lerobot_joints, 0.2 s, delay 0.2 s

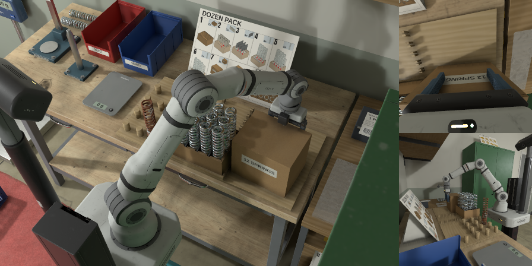R joints 30 32 87 -1 60 -25, 570 -310 131, 0 0 -100, -7 -100 0, 101. Torso joints 514. Base. Camera -397 -576 1300, 54 34 -77, 49 -87 -5
{"j1.pos": 29.7, "j2.pos": 32.1, "j3.pos": 87.1, "j4.pos": -0.7, "j5.pos": 60.2, "j6.pos": -25.2, "grip.pos": 92, "t1.pos": 514.4, "forward.pos": 0.0, "left.pos": 0.0, "turn_left.pos": 0.0}

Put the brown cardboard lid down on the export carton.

{"j1.pos": 33.8, "j2.pos": 29.1, "j3.pos": 92.1, "j4.pos": -0.8, "j5.pos": 58.0, "j6.pos": -22.7, "grip.pos": 92, "t1.pos": 514.4, "forward.pos": 0.0, "left.pos": 0.0, "turn_left.pos": 0.0}
